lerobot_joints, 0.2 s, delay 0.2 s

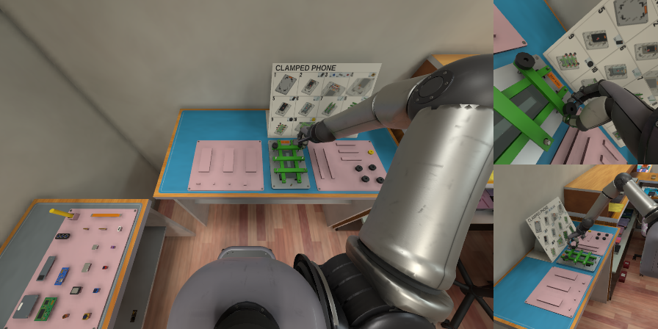R joints 133 20 0 103 30 5 -51, 544 -228 57, -5 -1 -100, 100 2 -5, 18, tips 10 23 104, 20 53 105, 6 53 105, -9 36 47. Torso joints 830. Base. Head 0 59. Camera 119 -3 602, 51 0 -86, 0 -100 0
{"j1.pos": 132.8, "j2.pos": 19.6, "j3.pos": 0.2, "j4.pos": 102.9, "j5.pos": 30.5, "j6.pos": 5.4, "j7.pos": -51.0, "grip.pos": 22, "thumb_x.pos": 10.0, "thumb_y.pos": 22.7, "thumb_z.pos": 104.3, "index_x.pos": 20.2, "index_y.pos": 52.5, "index_z.pos": 105.2, "middle_x.pos": 5.6, "middle_y.pos": 53.3, "middle_z.pos": 105.0, "ring_x.pos": -8.6, "ring_y.pos": 35.8, "ring_z.pos": 47.2, "t1.pos": 830.2, "forward.pos": 0.0, "left.pos": 0.0, "turn_left.pos": 0.0, "pan.pos": 0.1, "tilt.pos": 59.0}

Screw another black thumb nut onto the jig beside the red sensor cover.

{"j1.pos": 130.7, "j2.pos": -5.7, "j3.pos": -9.6, "j4.pos": 104.2, "j5.pos": 67.5, "j6.pos": 8.7, "j7.pos": -38.5, "grip.pos": 4, "thumb_x.pos": 12.3, "thumb_y.pos": 29.2, "thumb_z.pos": 102.6, "index_x.pos": 19.8, "index_y.pos": 49.2, "index_z.pos": 104.4, "middle_x.pos": 5.7, "middle_y.pos": 51.4, "middle_z.pos": 104.1, "ring_x.pos": -8.6, "ring_y.pos": 35.8, "ring_z.pos": 47.2, "t1.pos": 830.3, "forward.pos": 0.0, "left.pos": 0.0, "turn_left.pos": 0.0, "pan.pos": 0.1, "tilt.pos": 59.0}
